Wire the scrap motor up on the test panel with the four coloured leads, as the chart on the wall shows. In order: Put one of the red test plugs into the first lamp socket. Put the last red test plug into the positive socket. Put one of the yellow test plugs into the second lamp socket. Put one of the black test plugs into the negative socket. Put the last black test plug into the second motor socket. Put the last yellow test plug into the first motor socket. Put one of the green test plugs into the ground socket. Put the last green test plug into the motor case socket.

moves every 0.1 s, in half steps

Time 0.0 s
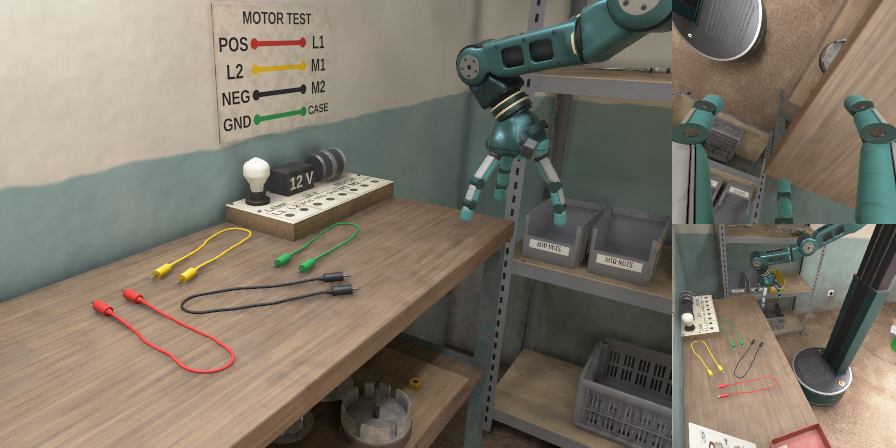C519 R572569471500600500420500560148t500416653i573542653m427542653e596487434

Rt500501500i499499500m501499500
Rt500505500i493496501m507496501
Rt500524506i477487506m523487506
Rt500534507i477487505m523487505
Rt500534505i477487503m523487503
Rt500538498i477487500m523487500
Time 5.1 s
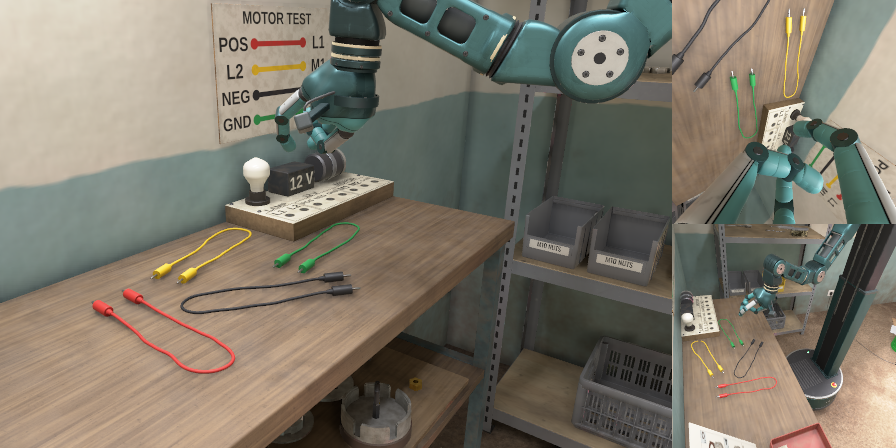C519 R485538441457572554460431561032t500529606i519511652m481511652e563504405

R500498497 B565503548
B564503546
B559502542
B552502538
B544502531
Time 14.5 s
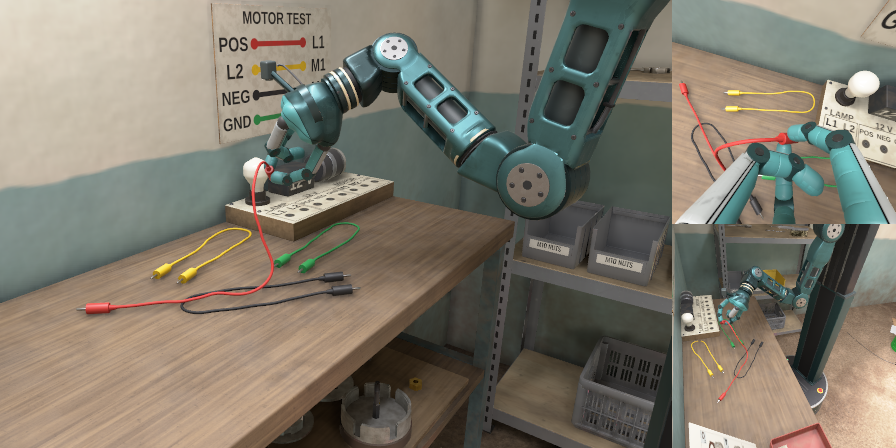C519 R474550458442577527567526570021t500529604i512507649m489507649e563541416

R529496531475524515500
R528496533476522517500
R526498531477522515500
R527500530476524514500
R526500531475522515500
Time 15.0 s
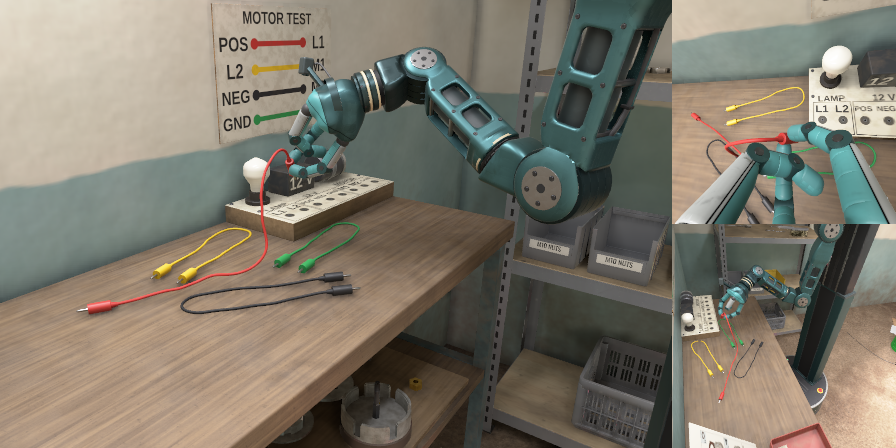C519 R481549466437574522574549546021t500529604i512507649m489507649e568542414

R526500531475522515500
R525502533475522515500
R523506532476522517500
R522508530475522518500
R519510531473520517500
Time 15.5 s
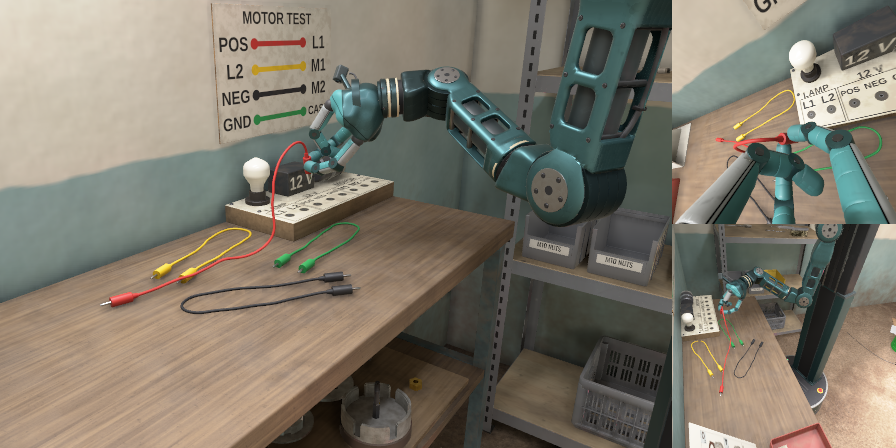C519 R488550476429568518571569514021t500529604i512507649m489507649e571542412

R514516530473520517500
R507522529475518515500
R498526522481514510500
R490524515488508506500
R492516507493504502500
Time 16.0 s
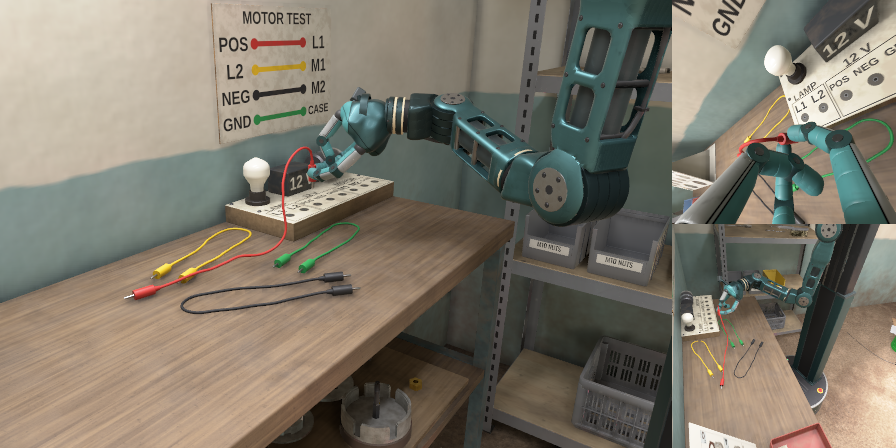C519 R489555482424563515562578490021t500529604i512507649m489507649e572542412

hold
hold
hold
R500500500
hold
R492500504
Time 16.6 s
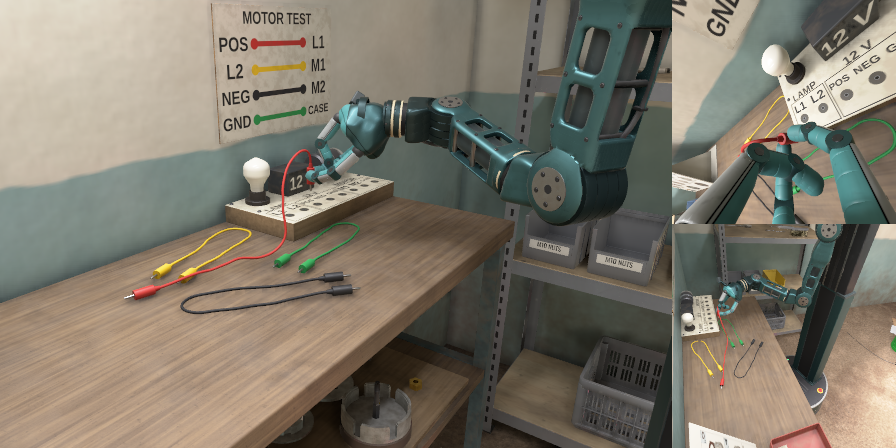C519 R489556482424563515562578488021t500529604i512507649m489507649e571542412

R481500508
R470504512
R462510515
R466524514
R477536510
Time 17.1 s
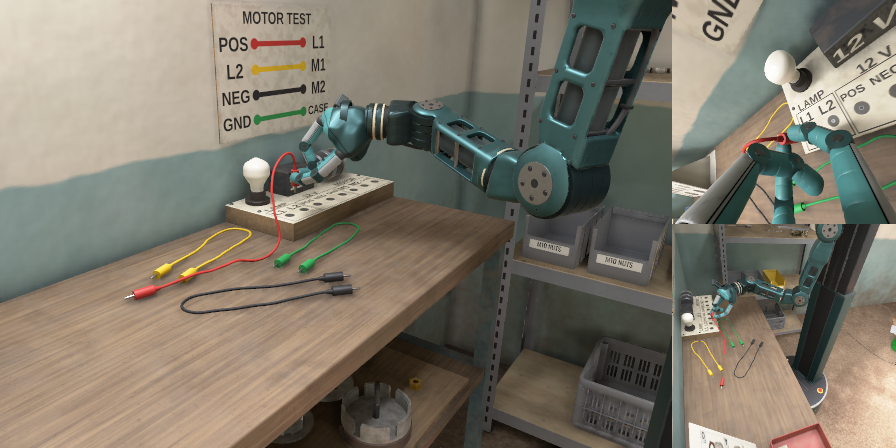C519 R481558485424563515562577489021t500529604i512507649m489507649e568541417

R486540504
R493538502
R498530499
R501520498
R500518500
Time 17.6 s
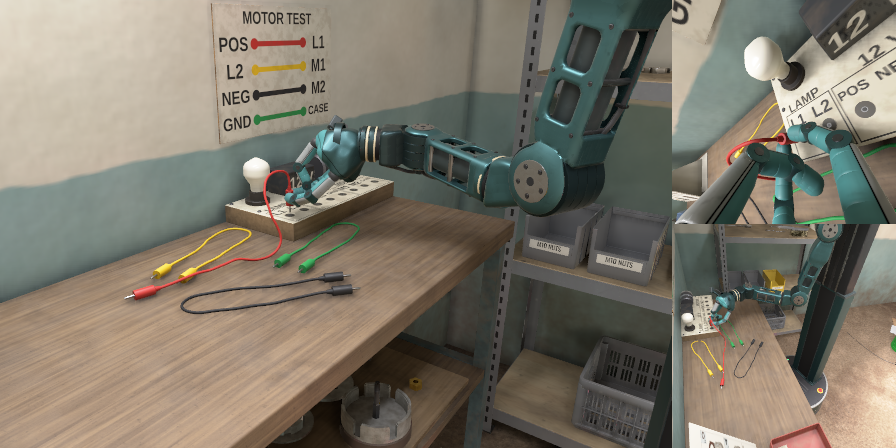C519 R479567486424563515562578488021t500529604i512507649m489507649e567541418

R500518500
R500512500
hold
hold
hold
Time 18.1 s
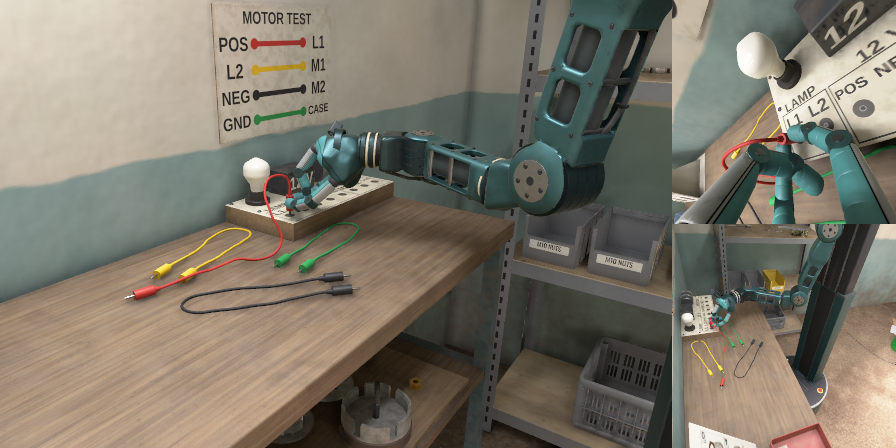C519 R479569486424563515562578489021t500529604i512507649m489507649e567541418

R500510500
R500518500
R500522500
R500522500
R500524500
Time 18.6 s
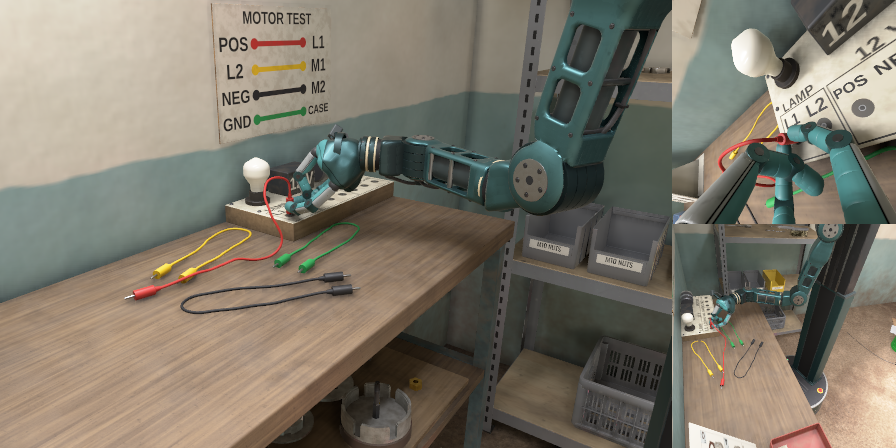C519 R479571486423562515561578489021t500529604i512507649m489507649e567541419

R500526500
R500524500
R500526500t500500503
Rt500500502
R500522500t500500499
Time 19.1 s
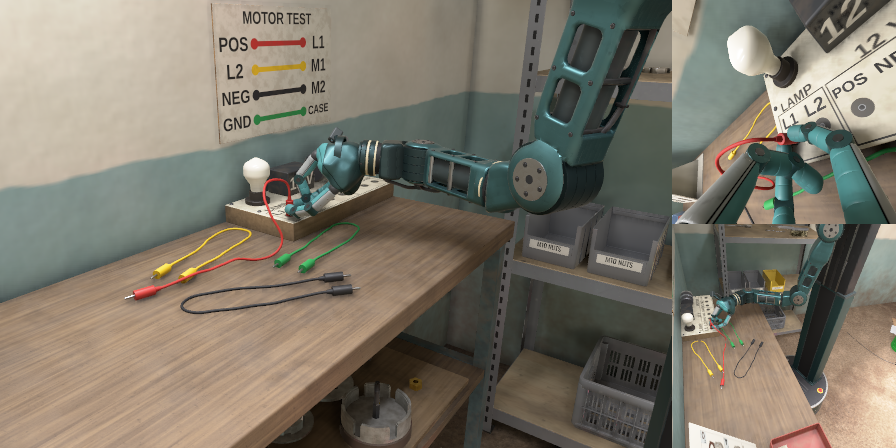C519 R479572486423562515561579489021t500529606i512507649m488507649e567541419

R500514500t500500498
R500508500
R501502498
R501496498
hold
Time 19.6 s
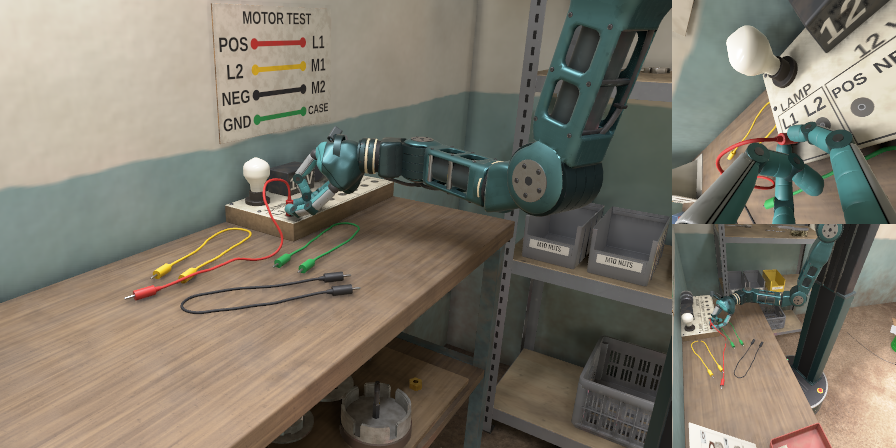C519 R479572486424563515562578489021t500529604i512507649m488507649e567541419

hold
hold
hold
Rt500500502i499500497m501499497
Rt500500501i509505498m491505498
Rt500500499i509505498
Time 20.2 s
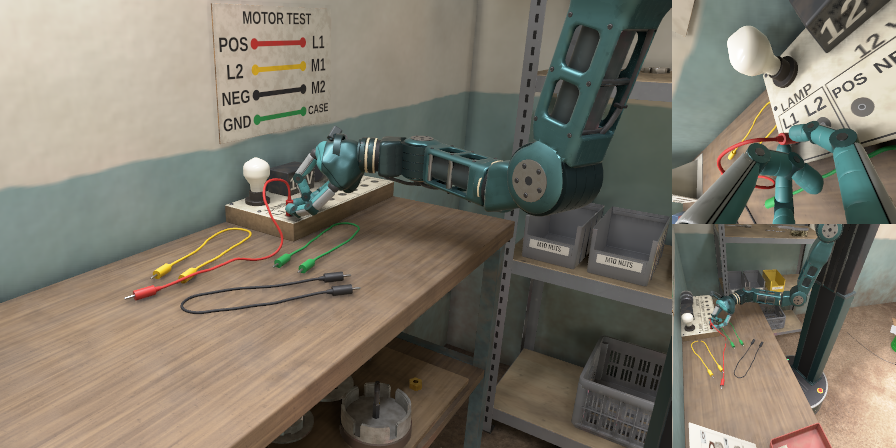C519 R479572486424563515562578488026t500529606i515509647m485509647e567541419

Rt500500499i509505498m491505498
Ri505503503m495503503
Rt500500501i500500504m500500504
Ri496498503m503498503
Rt500500502i497498503m503498503
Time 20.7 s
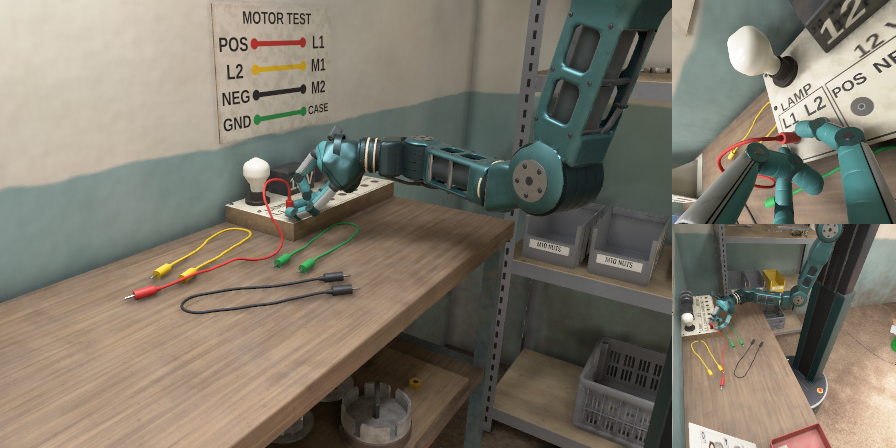C519 R479572486424563515562578488033t500529605i520511650m481511650e567541418

hold
hold
hold
R509486495503500503500
R520472488507500503500
R519468482518494500500
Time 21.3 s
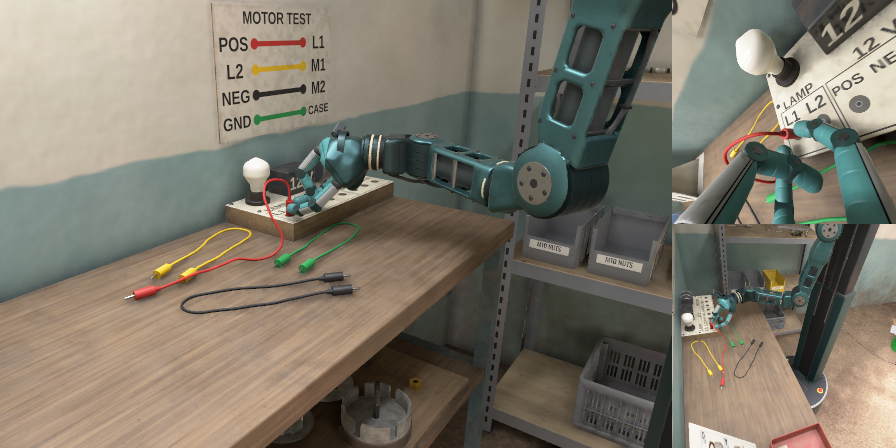C519 R481569485423562516561579490032t500529607i519511652m481511652e569541416

R512472479528490494500
R503476477533488491500
R498482477534486489500
R495486478533484488500
R493488477533484488500
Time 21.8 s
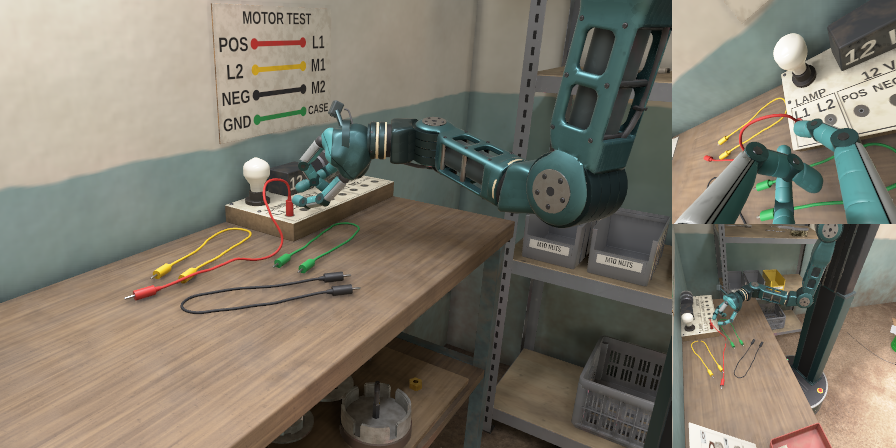C519 R483563480425562525566573517032t500529607i519511652m481511652e571542411

R492490478532484490500
R489490478532484490500
R489492478533484491500
R488494477533484491500
R488494477532484490500
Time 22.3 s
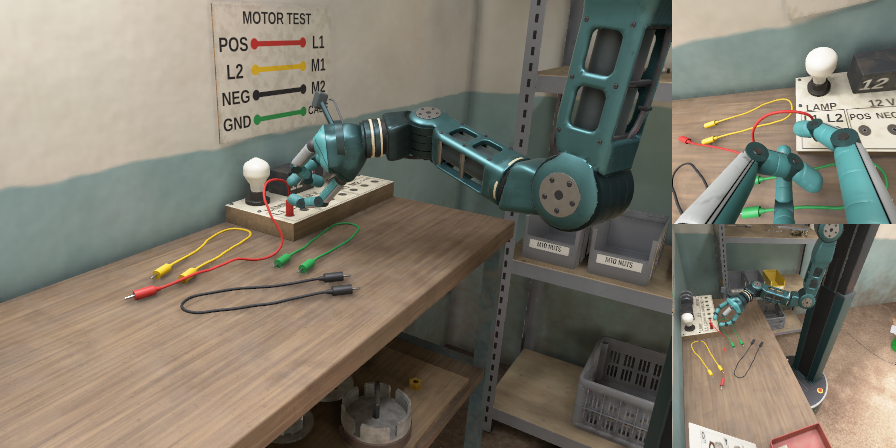C519 R480560473427560534568554550032t500529607i519511652m481511652e572542409

R486496479532482490500
R486496479533482491500
R486496479533482491500
R486498479530482491500
R484498479530482491500
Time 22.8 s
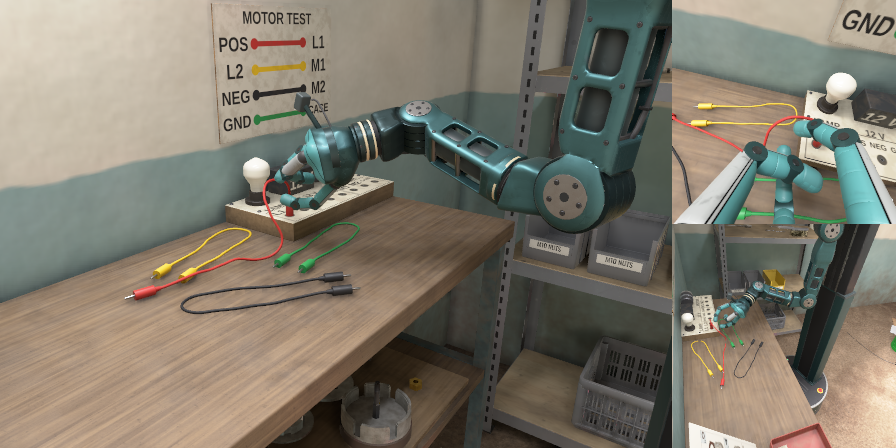C519 R476559468427555540562530573032t500529607i519511652m481511652e572542408

R484498479532480492500
R484498479532480492500
R485498480530480491500
R484498479530480491500
R484500479530478491500
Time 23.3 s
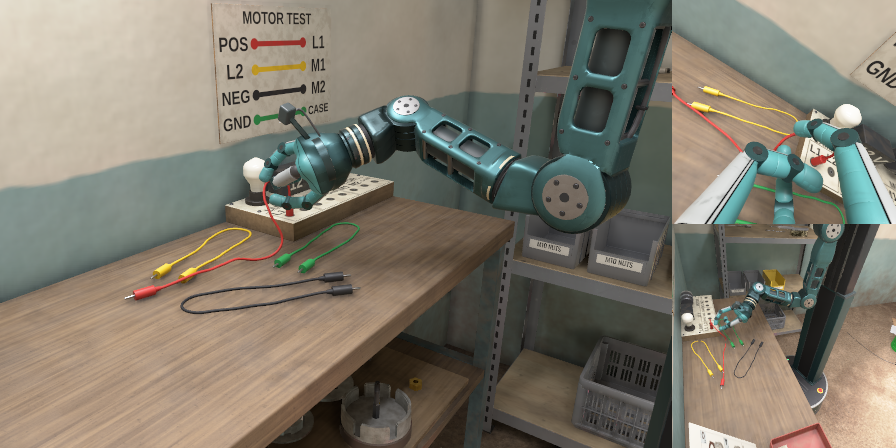C519 R472559462423549541548501588032t500529607i519511652m481511652e571542408

R484500479529478493500
R484502479529478493500
R484502479529478493500
R482502481529476493500
R482502481529476496500
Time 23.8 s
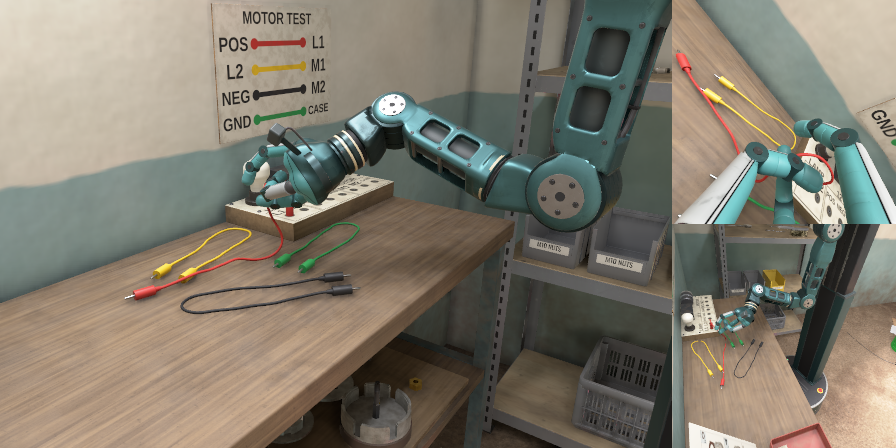C519 R467559457418543537528473592032t500529607i519511652m481511652e569542410

R482502481528476494500
R482502478529476493500
R481502479528476494500
R481504479528474494500
R481502482526474493500
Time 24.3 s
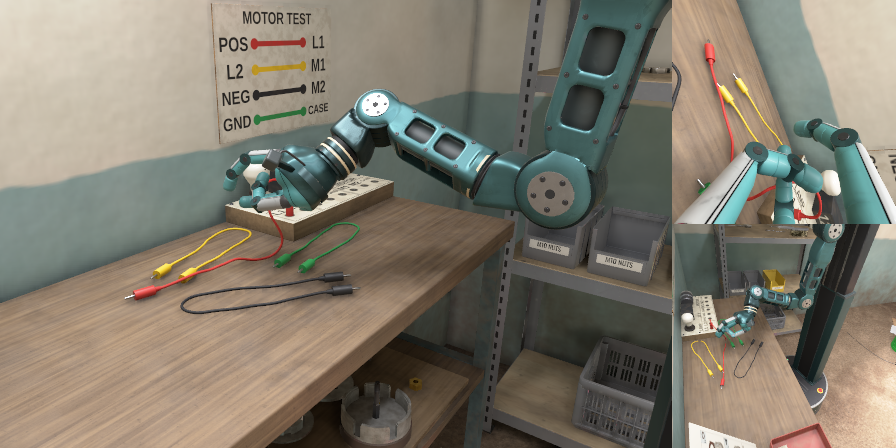C519 R462559451412538529506448585032t500529607i519511652m481511652e566542411

R481504482526474493500
R481504482526474493500
R481504479525472495500
R481504479525472495500
R480504481525472495500
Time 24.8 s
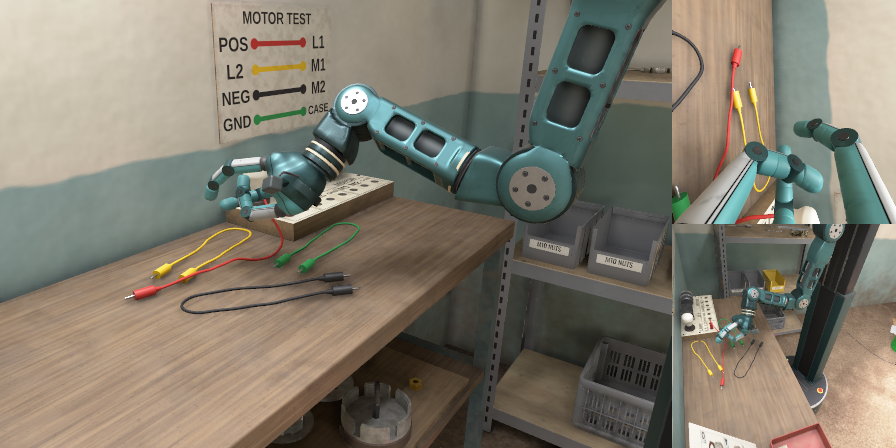C519 R457560445409538516483430569032t500529607i519511652m481511652e561541414

R480506481525472492500
R480506481525472492500
R480506481522472492500
R481506482522470492500
R481506482522470492500
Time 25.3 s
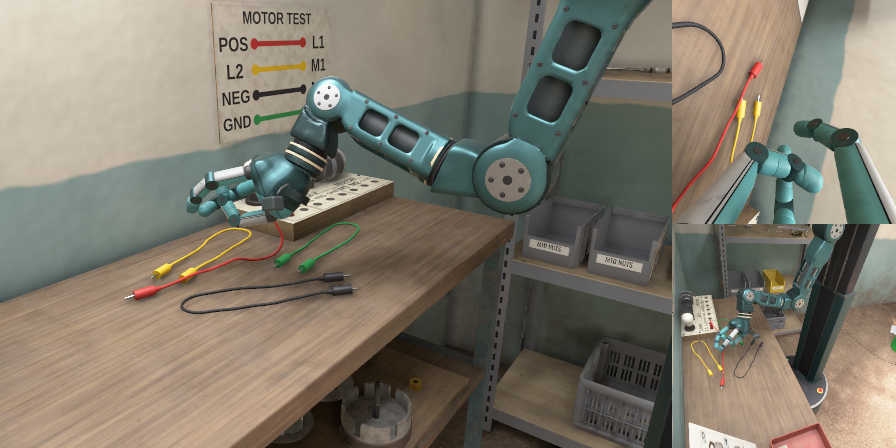C519 R451562440409542500462419544032t500529607i519511652m481511652e553539417

R480508481522470492500
R478506482520470491500
R478508482520470491500
R478510482520468491500
R480510481519468490500
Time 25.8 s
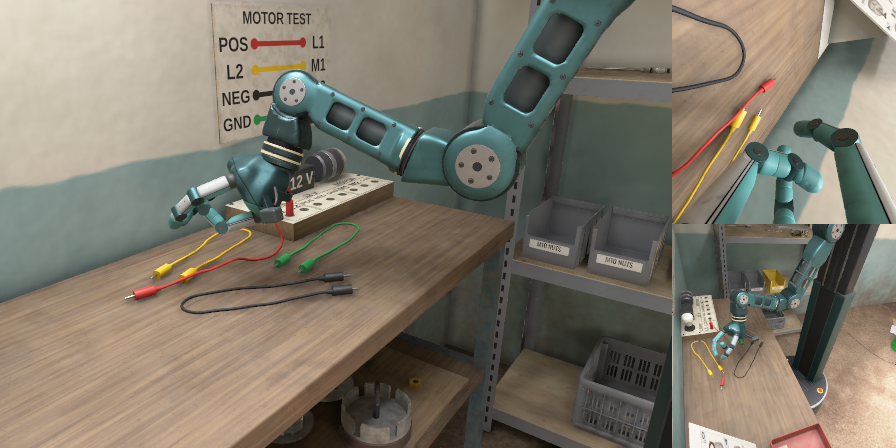C519 R446565434415551484447416515032t500529607i519511652m481511652e544535419

R480508481519468490500
R478510482519470490500
R480512484517470488500
R480514484516468487500
R480516484517468485500
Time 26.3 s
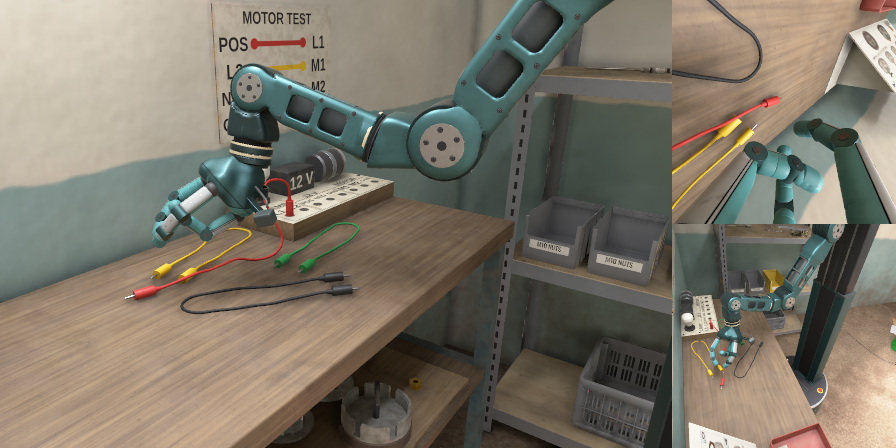C519 R441568429428563469439422485032t500529607i519511652m481511652e532529421

R480518484517470485500
R480520484516470487500
R482524488516470487500
R488528490512476489500
R492528494508486493500
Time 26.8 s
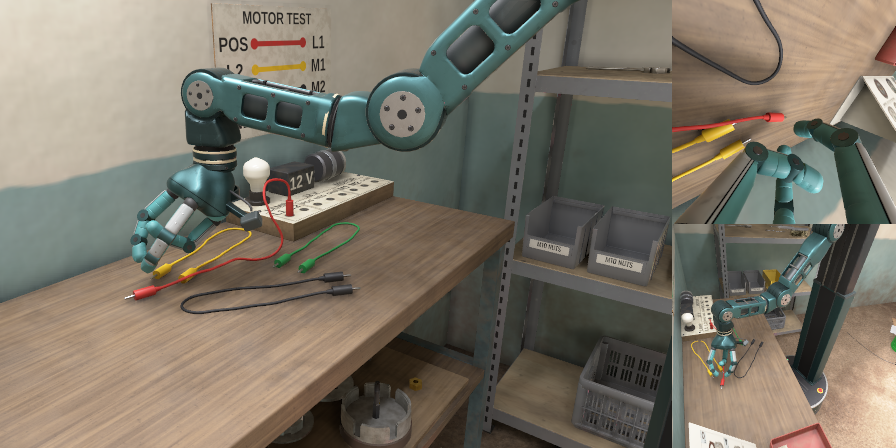C519 R437575425446575462438434458032t500529607i519511652m481511652e520520421

R497518495505494497500
hold
hold
hold
R500514503
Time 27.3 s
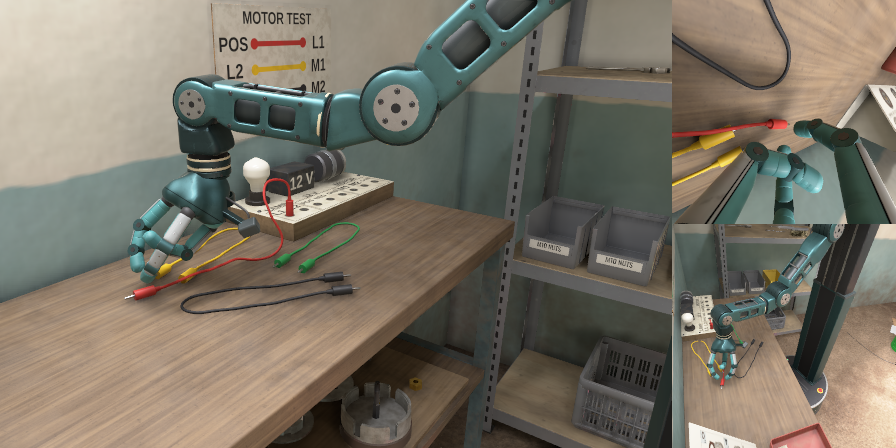C519 R436577424448577462438436454032t500529607i519511652m481511652e519519420

R499526504
R499530502500498500500
R500526500
R500520500500500500500
R500512500
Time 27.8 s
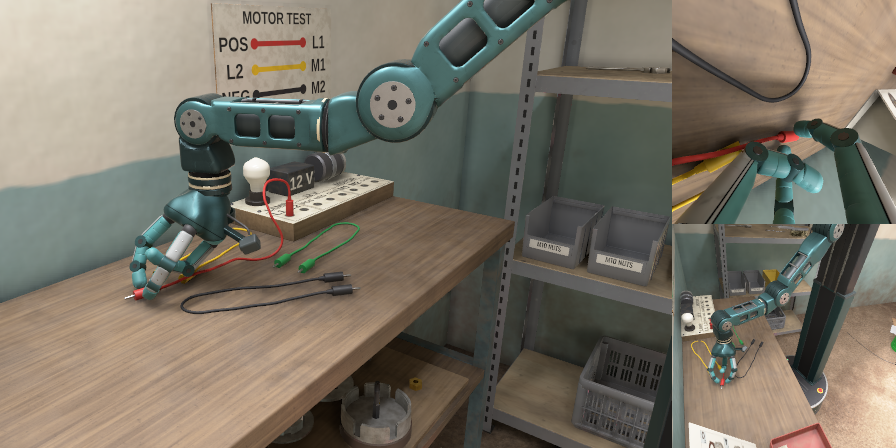C519 R436583425449577461439436454032t500529607i519511652m481511652e518518421

R500506500
hold
hold
hold
hold
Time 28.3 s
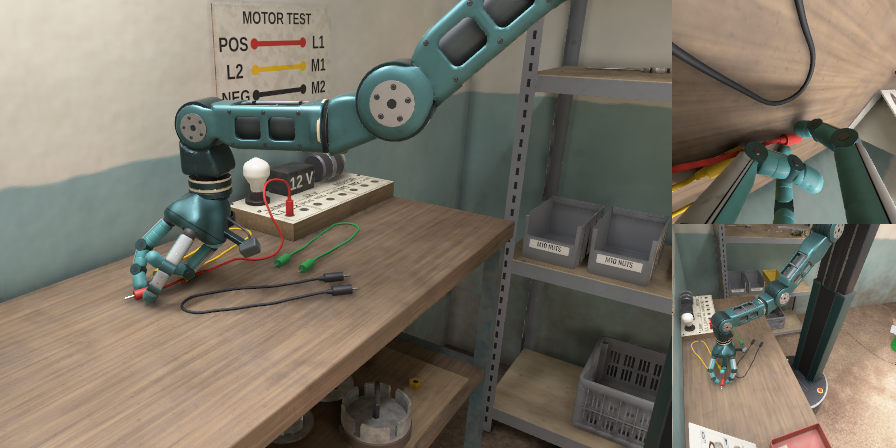C519 R436585425449577462439436454032t500529607i519511652m481511652e517518421

Ri493496500m507496500
Ri482489491m519489490
Ri481489489m519489489
Ri481489488m519489488
Ri481489487m518489487
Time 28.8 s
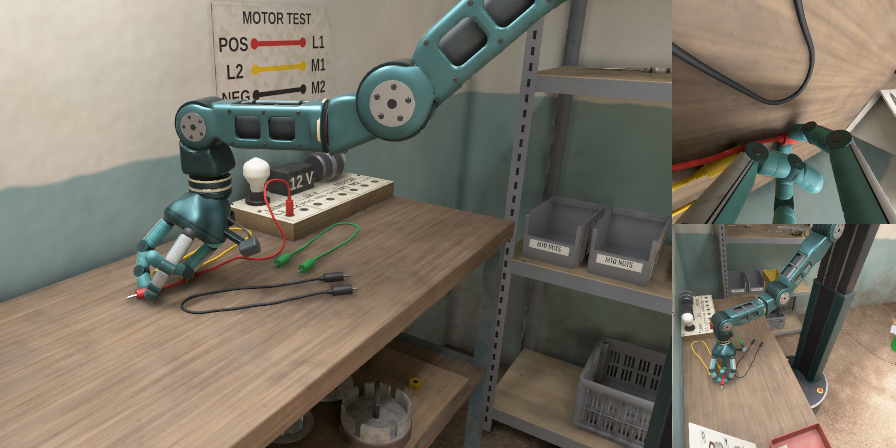C519 R436584425448577462439436454021t500529607i513507650m489507650e517518421

hold
hold
Rt500500499
Rt500500498
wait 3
R503482503
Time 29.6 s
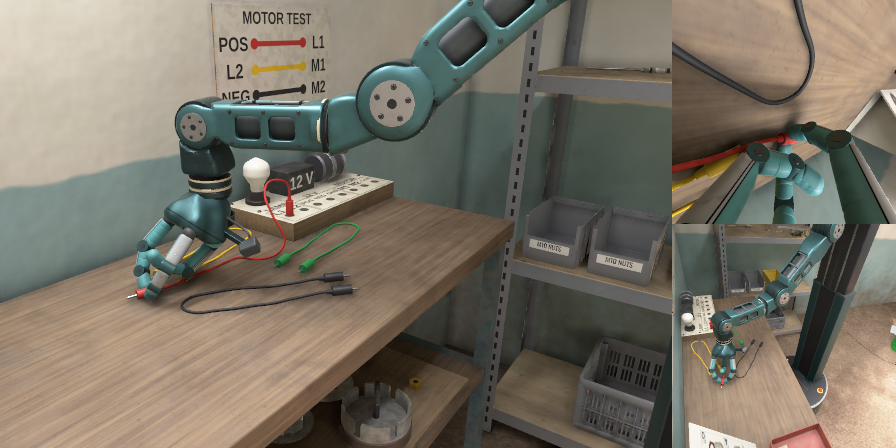C519 R436584425448577462439436454021t500529605i512507650m489506650e517518421

R506464505500500503500
R510456510507500508500
R516458513514500514500
R520458514522502520500
R524462515526502521500
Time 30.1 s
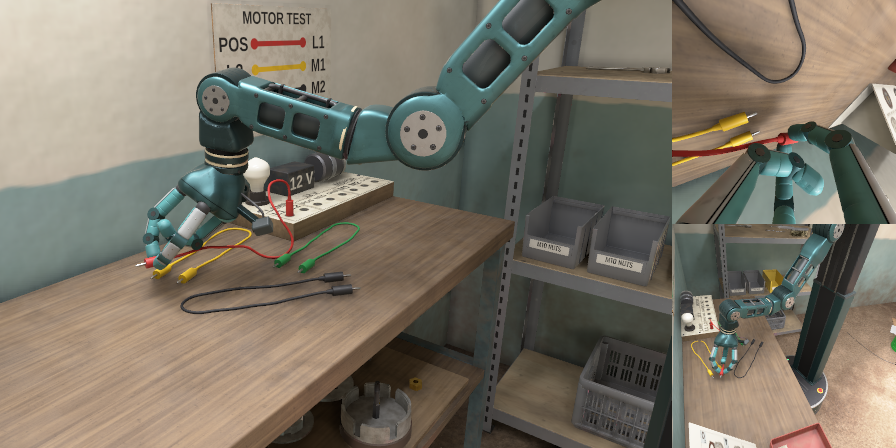C519 R440573428440574471446435447021t500529605i512507650m489506650e526526418

R527468517529502521500
R526470519531502522500
R525474520531500522500
R526476521532500521500
R528478523533500519500
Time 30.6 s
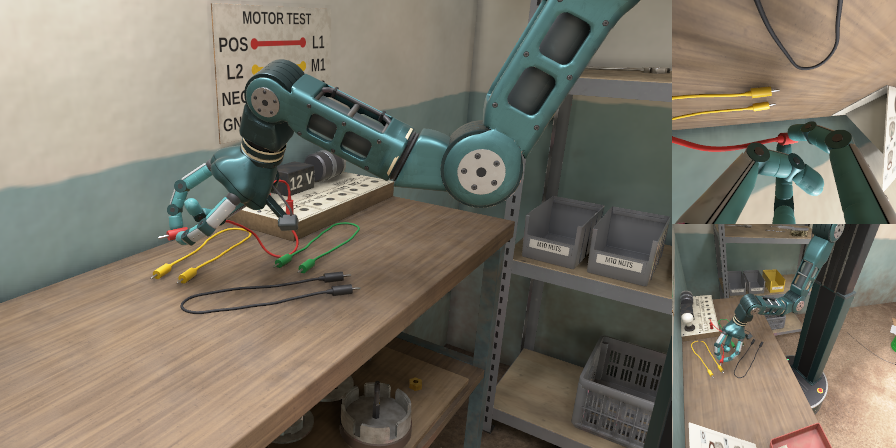C519 R447565434426567493457444429021t500529605i512507650m489506650e542535412

R528478523535498518500
R530480524533498516500
R531482525534498515500
R531482525536496513500
R531482528536496513500
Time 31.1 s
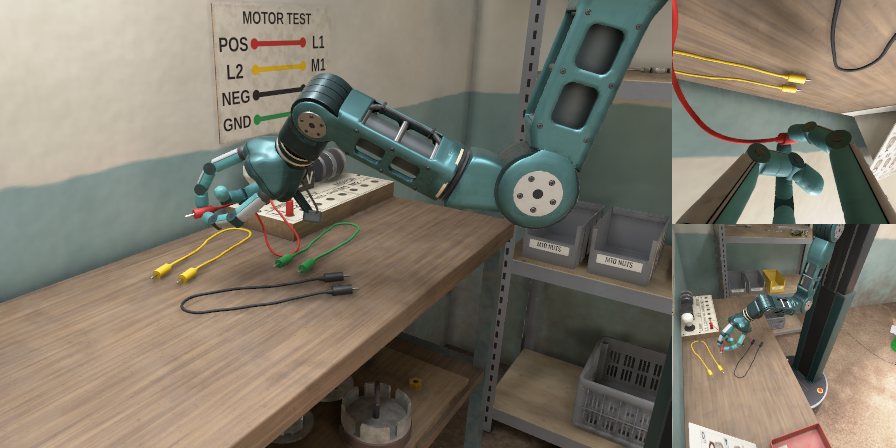C519 R455560442417555510466464413021t500529605i512507650m489506650e557540408

R533484529537496512500
R534484531536494509500
R536484532536494509500
R536486532538494507500
R536486532537494505500
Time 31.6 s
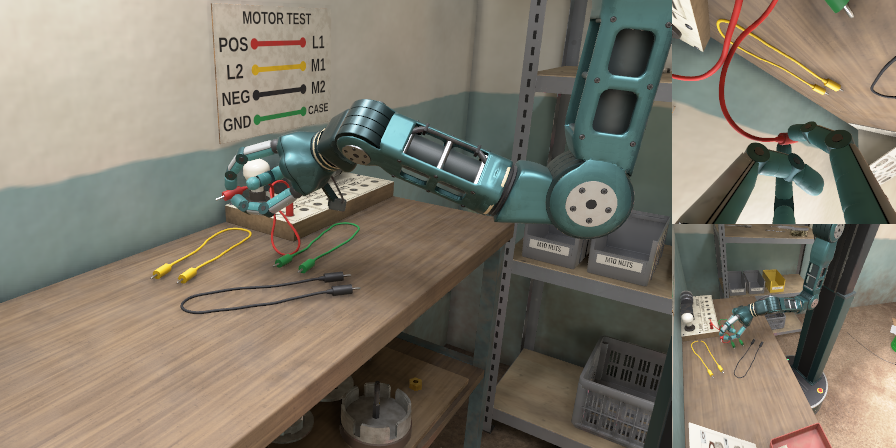C519 R464555450412543521473493404021t500529605i512507650m489506650e571542405

R536486535536494503500
R538488536537494502500
R538488536537492499500
R536488535537492496500
R535488536538494495500
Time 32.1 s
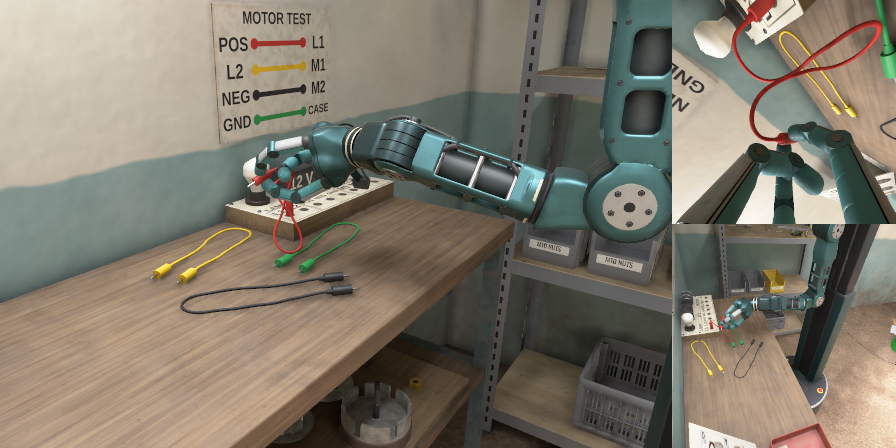C519 R474551460411536528480526406021t500529605i512507650m489506650e581542402

R535490536536494493500
R535492536536494491500
R535492536536494488500
R535494536534494486500
R535492536534494484500
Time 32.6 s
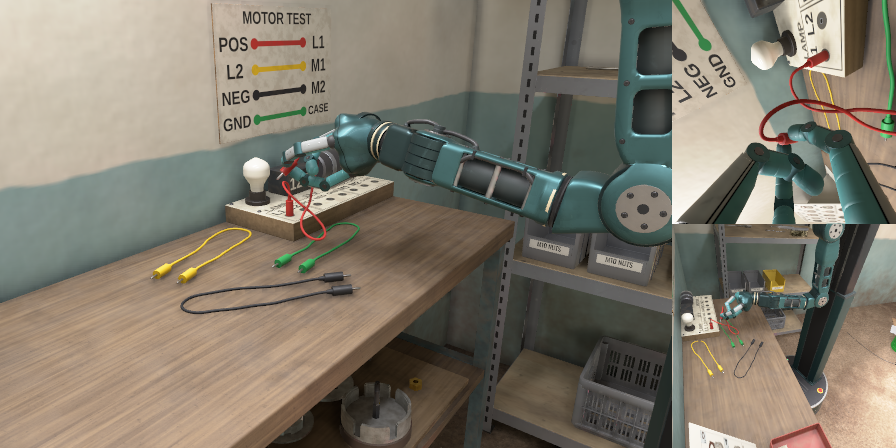C519 R482550469413535534489554417021t500529605i512507650m489506650e585542398

R533494535531494481500
R531494535531494481500
R529494537532494480500
R528496535529494477500
R528498535526494477500
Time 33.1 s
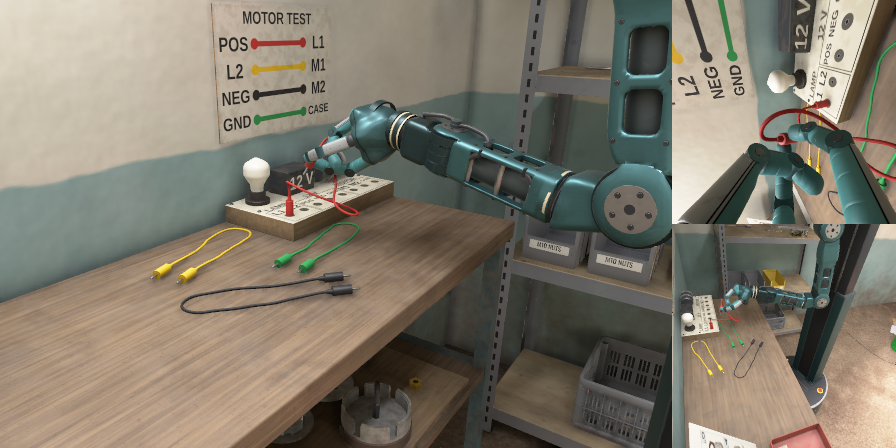C519 R491549479418542540509577437021t500529605i512507650m489506650e584542395

R528500535524494473500
R525502536523494472500
R522506536521494471500
R522508536521492468500
R517512537518492468500
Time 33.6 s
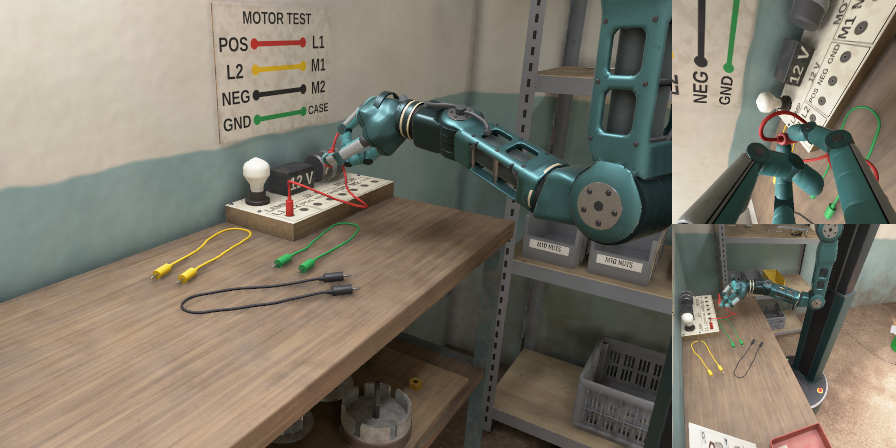C519 R498550489429554545535583455021t500529605i512507650m489506650e579542398

R511518534515492469500
R502524530511494473500
R497524523505496481500
R494516513500498490500
hold
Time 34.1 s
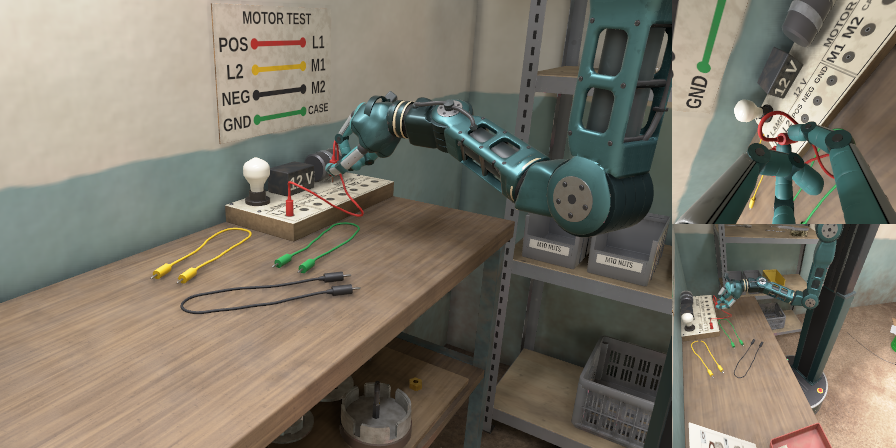C519 R498556495437563545551578462021t500529605i512507650m489506650e575542405

hold
hold
hold
R492500507500500497500
R485500516498500496500
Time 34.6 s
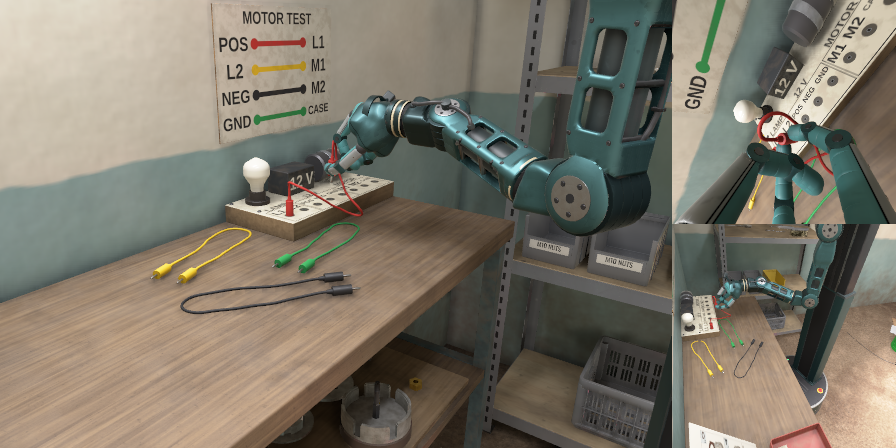C519 R497556496438564545552577462021t500529605i512507650m489506650e575542406

R476504527
R472512531
R475526524
R482536516
R491540508
